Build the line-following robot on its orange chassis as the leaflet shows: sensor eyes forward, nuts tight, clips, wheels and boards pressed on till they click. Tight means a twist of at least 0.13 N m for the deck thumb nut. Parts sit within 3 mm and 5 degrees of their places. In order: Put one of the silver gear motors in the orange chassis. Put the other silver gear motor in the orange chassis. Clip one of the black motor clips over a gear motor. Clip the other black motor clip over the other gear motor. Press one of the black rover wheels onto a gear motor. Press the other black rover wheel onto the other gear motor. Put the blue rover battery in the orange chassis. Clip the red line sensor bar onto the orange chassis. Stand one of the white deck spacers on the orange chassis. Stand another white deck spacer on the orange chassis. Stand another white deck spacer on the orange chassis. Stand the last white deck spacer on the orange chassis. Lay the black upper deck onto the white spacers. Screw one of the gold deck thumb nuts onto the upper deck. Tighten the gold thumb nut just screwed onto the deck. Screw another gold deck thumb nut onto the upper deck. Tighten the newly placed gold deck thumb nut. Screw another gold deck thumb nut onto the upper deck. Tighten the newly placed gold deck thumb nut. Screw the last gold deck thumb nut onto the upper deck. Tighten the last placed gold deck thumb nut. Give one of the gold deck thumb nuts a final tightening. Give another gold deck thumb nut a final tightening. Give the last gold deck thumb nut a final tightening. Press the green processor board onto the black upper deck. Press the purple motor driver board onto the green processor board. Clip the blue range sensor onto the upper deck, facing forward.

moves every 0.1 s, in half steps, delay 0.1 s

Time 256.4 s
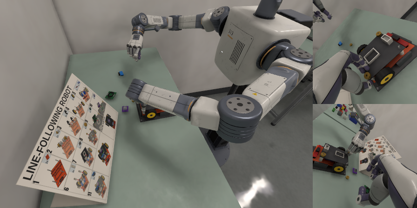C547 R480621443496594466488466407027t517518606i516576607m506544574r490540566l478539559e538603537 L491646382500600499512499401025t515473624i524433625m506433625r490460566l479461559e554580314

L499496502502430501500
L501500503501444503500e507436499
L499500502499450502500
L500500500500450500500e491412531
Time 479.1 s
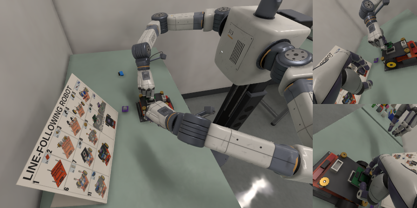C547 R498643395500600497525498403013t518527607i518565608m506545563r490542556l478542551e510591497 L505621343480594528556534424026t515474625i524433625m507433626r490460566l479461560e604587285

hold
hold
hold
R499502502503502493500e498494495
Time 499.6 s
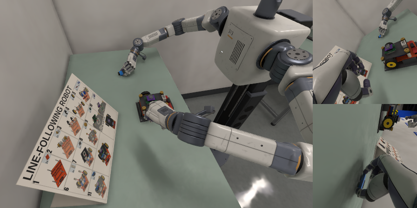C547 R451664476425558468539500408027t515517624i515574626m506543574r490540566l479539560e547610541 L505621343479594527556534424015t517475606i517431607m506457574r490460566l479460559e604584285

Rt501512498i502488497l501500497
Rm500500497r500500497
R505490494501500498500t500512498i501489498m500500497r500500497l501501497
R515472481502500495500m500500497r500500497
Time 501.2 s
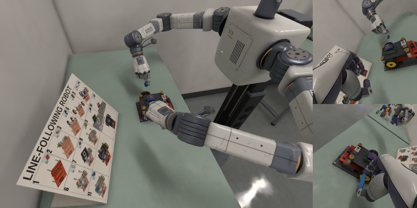C547 R496638421521598502528496404026t515518624i515572625m507545563r490542556l478542551e518594516 L505621343480594527556534424015t517475606i517431607m506457574r490460566l479460559e603584285

R578466394519504447500
R573478405516504459500
R555498430510502474500
R530526463504502486500e498514466
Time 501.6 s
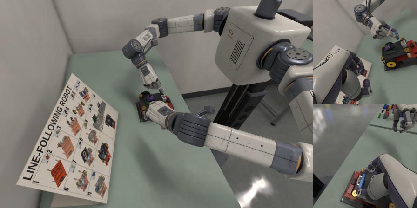C547 R513632401553584513524500403026t515518625i515572625m507545563r490543556l478542551e511595494 L505621343480594527556534424015t517475606i517431607m506457574r490460566l479460559e603583285

R510532487e501512487
R503520499
hold
hold
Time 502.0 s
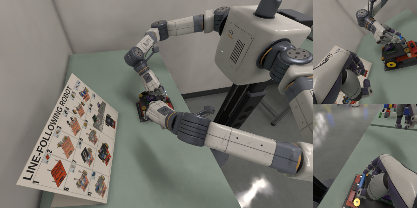C547 R515636398556582513524500403026t515518625i515572625m507545563r490543556l478542551e511598490 L505621344480594527556534424015t517475606i517431607m506457574r490460566l479460559e603583285

hold
R498498499500498500500
R497498501503498499500
hold
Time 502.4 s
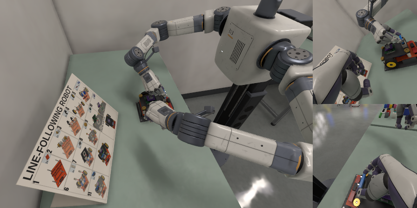C547 R515636398556582514524500403026t515518625i515572625m507545563r490543556l478542551e511598490 L505621343480594527556534424015t517475606i517431607m506457574r490460566l479460559e604583285

R500502500
R500504500
R500506500
R500506500
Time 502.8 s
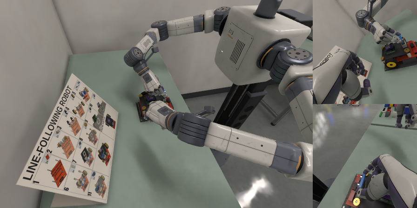C547 R515637398556581515524501403026t515518625i515572625m507545563r490543556l478542551e511598489 L505621343479594527556534424015t517475606i517431607m506457574r490460566l479460559e604583285

R500506500
hold
R500502500
hold
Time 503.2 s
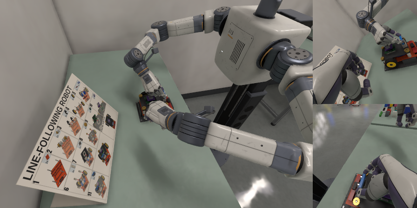C547 R515638398556581515524501403026t515518625i515572625m507545563r490543556l478542551e511598489 L505621343479594527556534424015t517475606i517431607m506457574r490460566l479460559e604583285

hold
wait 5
R500506500
R500514500501500498500t501523494i503479494m500500501r500499501
R500518500t503537487i506465486m500500502l500500501
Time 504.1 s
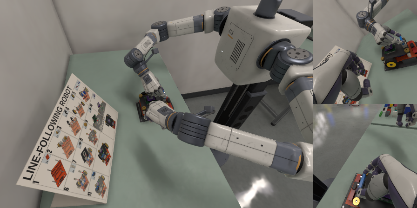C547 R515638398556581515524501403026t515518624i515572625m507545563r490543556l478542551e511598489 L505621343479594527556534424015t517475606i517431607m506457574r490460566l479460559e604583285

R500518500t504544483i507459481m500500501
R499522502t504545482i508458480r500501500l501500500
R499526502i508458481m500500499l500500499
Rt501544483r500501499
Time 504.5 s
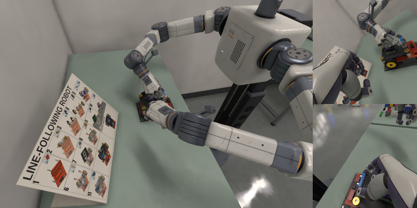C547 R515640398557581515525500403024t518519624i515571625m507545564r490543557l478542552e511600488 L506621344479594527556534424015t517475606i517431607m506457574r490460566l479460559e604583285

Rt502544482
R502514501
R502508501
R502504501
R502500501
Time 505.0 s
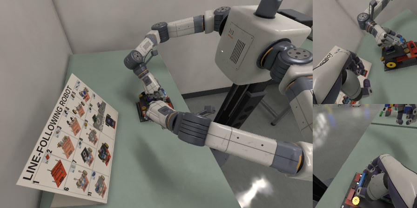C547 R515640398557581515525500403024t518519624i515571625m507545563r490543556l478542551e511600488 L505621344479594527556534424015t517475606i517431607m506457574r490460566l479460559e604583285

R500500500
hold
hold
R500498500
R500494500
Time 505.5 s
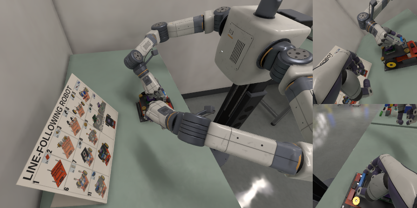C547 R515640398557581515524501403024t517519624i515571625m507545563r490543556l478542551e511600488 L505621344479594527556534424015t517475606i517431607m506457574r490460566l479460559e604583285

hold
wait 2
R501500498t502524494i504477493
R501502498t501500500i500499500
R500502500t500498500i500502500
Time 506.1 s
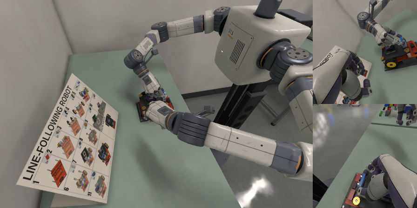C547 R515639398557581515524501403024t516519624i515571625m507545563r490543556l478542551e511600489 L505621344480594527556534424015t517475606i517431607m506457574r490460566l479460559e604583285

R500502500t500497500i500504500
Rt499492499i500509500m500499503r500499502l500500501
Ri500509500m500500506r500500504l500500503
Rt499497500i500504500m500499507r500499505l500499503
